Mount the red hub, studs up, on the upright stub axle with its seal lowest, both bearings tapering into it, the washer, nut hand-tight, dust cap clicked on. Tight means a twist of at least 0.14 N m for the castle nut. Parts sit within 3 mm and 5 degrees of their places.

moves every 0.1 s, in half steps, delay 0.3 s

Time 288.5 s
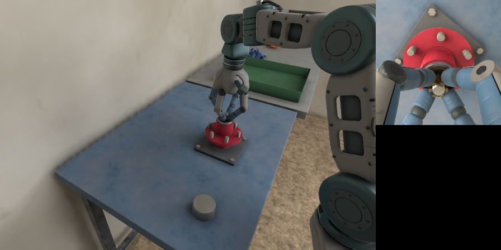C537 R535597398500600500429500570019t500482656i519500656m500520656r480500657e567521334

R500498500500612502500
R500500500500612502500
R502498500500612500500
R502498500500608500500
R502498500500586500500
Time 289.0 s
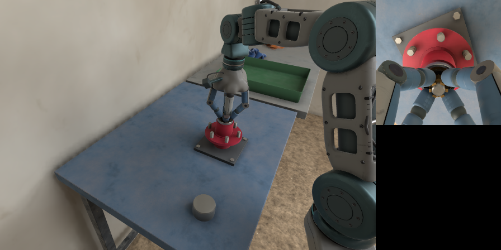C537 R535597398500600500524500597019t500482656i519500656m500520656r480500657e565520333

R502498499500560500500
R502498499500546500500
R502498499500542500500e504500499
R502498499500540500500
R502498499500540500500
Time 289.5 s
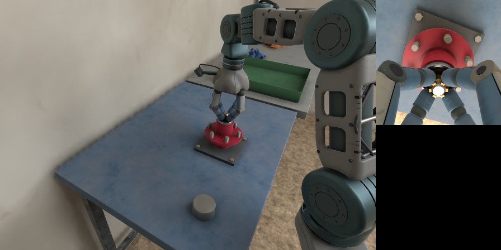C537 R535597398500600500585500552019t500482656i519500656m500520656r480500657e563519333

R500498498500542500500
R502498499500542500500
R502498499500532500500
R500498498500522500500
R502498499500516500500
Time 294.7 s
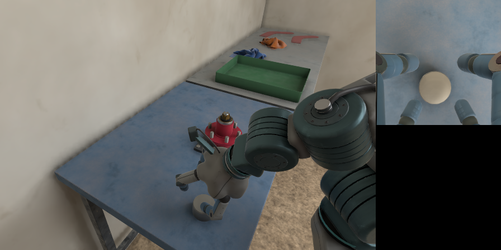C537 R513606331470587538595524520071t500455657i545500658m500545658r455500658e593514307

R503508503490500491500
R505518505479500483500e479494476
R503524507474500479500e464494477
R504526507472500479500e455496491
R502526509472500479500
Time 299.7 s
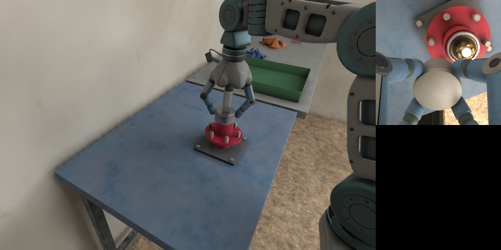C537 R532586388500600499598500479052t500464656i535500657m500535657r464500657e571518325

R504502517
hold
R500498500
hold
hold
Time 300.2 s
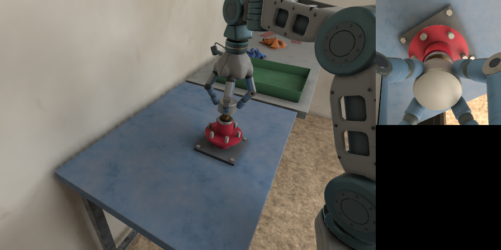C537 R535586398500600499596500473052t500464656i535500657m500535657r464500657e568521334

R500506500
R500514498
R500520498500502500500
R500522500
R500522500
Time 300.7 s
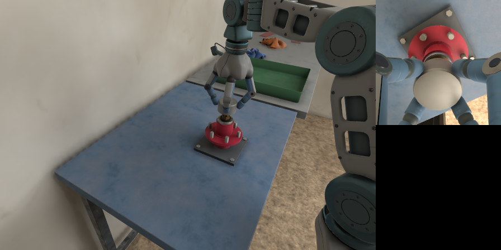C537 R535587398500600500596500473052t500464656i535500657m500535657r464500657e568521334

R500520500
R500514500
R500510500
R500510500
R500510500
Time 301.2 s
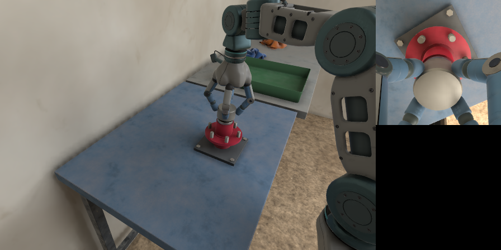C537 R535593398500600500596500472052t500464656i535500657m500535657r464500657e569522334

R500508500
R500508500
R500508500
R500508500
R500508498
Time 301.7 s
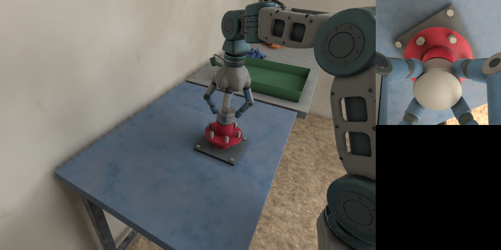C537 R535595398500600500596500472052t500464656i535500657m500535657r464500657e568522334

R500510498
R500512498
R500514500
hold
R500510500
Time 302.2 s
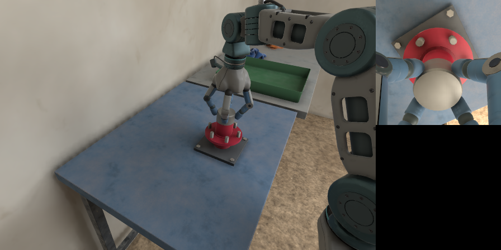C537 R535596398499600500596501472052t500464656i535500657m500535657r464500657e569522334

R500506500
R500500500
R500496500
R500494500
hold
hold
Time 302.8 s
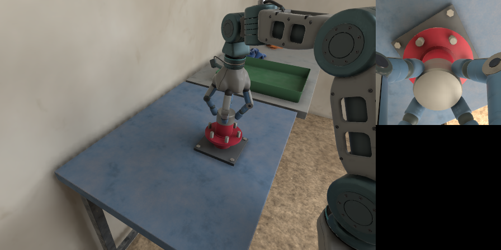C537 R535596398500600500596500472052t500464656i535500657m500535657r464500657e568522334

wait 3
R500496498t500509497i484500494m500484495r516500495
R500498498t500501500i501500500m500499500r501500500
Rt500498500i502500500m500502500r498500500
R500500500t500496500i504500500m500504500r496500500
Rt500493500i508500500m500509500r493500500
Rt500492501i508500500m500509500r493500500
Rt500496501m500506500
Ri502500500
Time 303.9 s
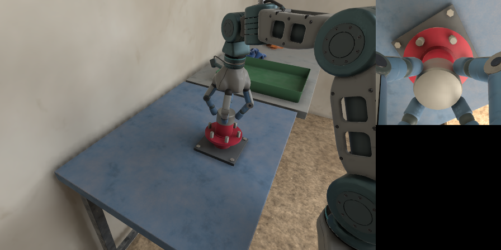C537 R535596398500600500596500472058t500461657i538500658m500538658r461500657e568522334

R500494498
R500484498
R500468500
R500452498
R501440494506500501500
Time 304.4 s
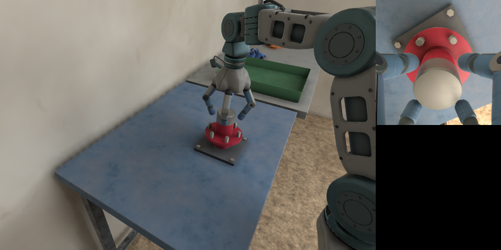C537 R535596398500600500596500472072t500455658i546500658m500546658r455500657e568522334

R503438486516500504500
R505440479523500506500
R506442473529500507500
R507444471533500508500
R510444467533500508500
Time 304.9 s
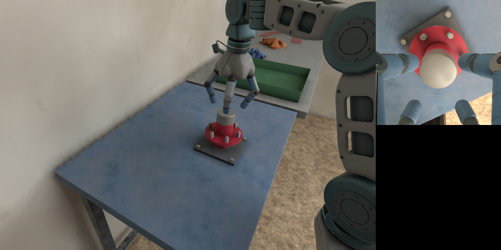C537 R536583396498600505596503472072t500455658i546500658m500546658r454500657e570519329

R508448465531500507500e554490429
R507452463531500507500
R510460465527500506500
R507474471519500505500
R505490481512500501500
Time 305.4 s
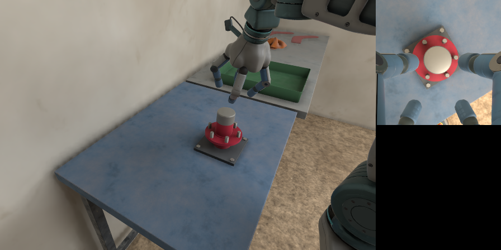C537 R537568389491594534595518475072t500455658i546500658m500546658r454500657e582513308

R502498490
hold
hold
hold
hold
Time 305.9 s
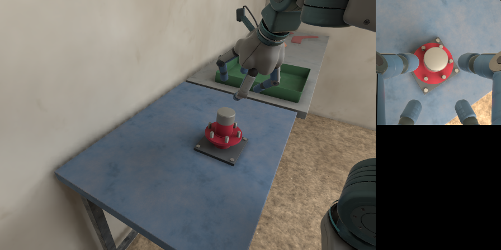C537 R539562383488586549595525479072t500455658i546500658m500546658r454500657e592513298

hold
hold
hold
hold
hold
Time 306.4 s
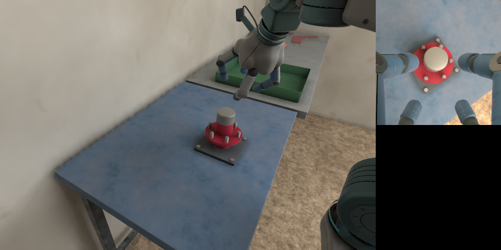C537 R539562383488587549595525479072t500455658i546500658m500546658r454500657e591513298

hold
hold
hold
hold
hold
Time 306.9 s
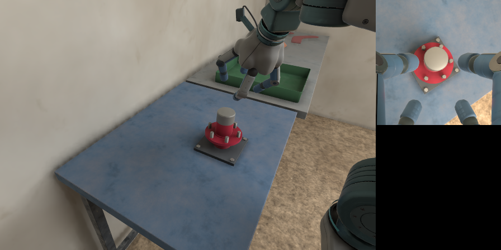C537 R539562383488587548595525479072t500455658i546500658m500546658r454500657e591513298

done
